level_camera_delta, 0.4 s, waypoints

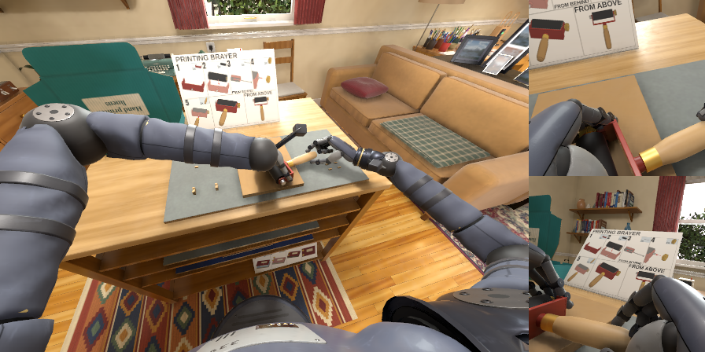R 163 409 459, -78 61 14, -36 -61 70, 12, tips 15 28 124, 15 67 125, 6 43 73, -10 40 65, -21 39 59. L 50 412 422, 43 88 19, 38 1 -93, 96, tips 17 24 118, 22 -104 125, 5 -99 127, -11 -108 121, -27 -100 104. Head -8 49. Camera 464, 0 75 67, 100 0 0

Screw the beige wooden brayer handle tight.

R501499502448502476488t503518495i503482495m500500495r500500496l501500496 L500506500498500500499t495479505i498524504m499502500r501511503l503501501
